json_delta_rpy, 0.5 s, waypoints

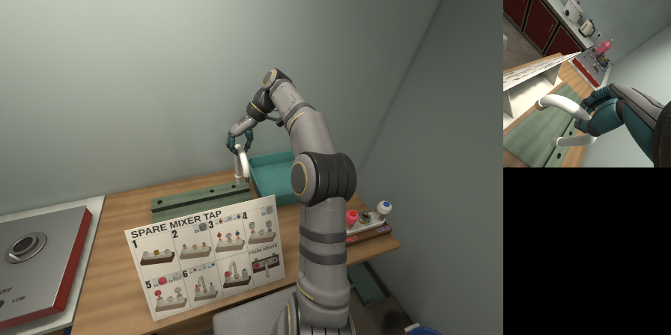R 522 11 355, 2 0 -100, 2 100 0, 15, tips 13 26 104, 21 53 105, 6 54 105. Base. Camera 20 135 761, 70 -22 -68, -30 -95 0

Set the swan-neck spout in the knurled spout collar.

{"arm": {"position": {"x": -0.9, "y": -1.7, "z": 0.7}, "rotation": {"roll": 0.0, "pitch": -0.1, "yaw": 0.0}, "grip": 0.01, "thumb": {"thumb_x": 1.9, "thumb_y": 19.9, "thumb_z": -7.7}, "index": {"index_x": -1.8, "index_y": -10.5, "index_z": -3.6}, "middle": {"middle_x": -1.2, "middle_y": -10.7, "middle_z": -4.7}}, "base": {"forward": -37.2, "left": -124.8, "turn_left": -0.1}}
